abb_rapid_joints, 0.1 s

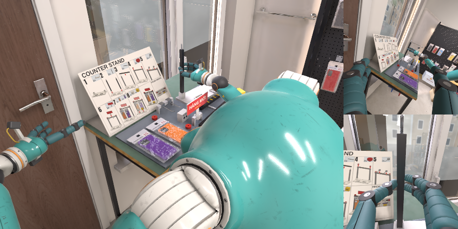R joints 20 30 20 100 -154 24 -92, 611 -489 197, 99 -14 1, -14 -99 7, 10, tips 0 -14 145, 12 14 146, -12 12 146. L joints 33 45 4 100 -63 63 -126, 513 186 275, 33 -94 -7, -89 -33 32, 126, tips 0 75 145, 12 -74 147, -12 -74 147. Torso joints 468. Base. Camera -140 422 713, 56 -61 -55, -75 -66 -3
T_ROB_R: MoveAbsJ [19.7,30.2,19.9,99.6,-154.0,24.2,-92.3], vmax, fine, tool0;
T_ROB_R: g_MoveTo 9.8;
T_ROB_R: Set_thumb [0.0,-14.1,145.1];
T_ROB_R: Set_index [11.5,13.6,146.4];
T_ROB_R: Set_middle [-11.5,11.9,146.1];
T_ROB_L: MoveAbsJ [32.8,45.5,3.8,99.9,-63.1,62.9,-126.0], vmax, fine, tool0;
T_ROB_L: g_MoveTo 126.1;
T_ROB_L: Set_thumb [0.0,75.2,145.4];
T_ROB_L: Set_index [11.5,-74.1,146.5];
T_ROB_L: Set_middle [-11.5,-74.1,146.5];
Set_torso [467.9];
Set_base [0.0,0.0,0.0];

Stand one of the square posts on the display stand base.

T_ROB_R: MoveAbsJ [19.6,29.0,20.4,99.0,-152.7,23.6,-94.9], vmax, fine, tool0;
T_ROB_R: g_MoveTo 0.0;
T_ROB_R: Set_thumb [0.0,10.9,132.0];
T_ROB_R: Set_index [11.5,-6.8,137.0];
T_ROB_R: Set_middle [-11.5,-8.0,136.2];
T_ROB_L: MoveAbsJ [32.8,45.4,3.8,99.8,-63.1,63.0,-126.1], vmax, fine, tool0;
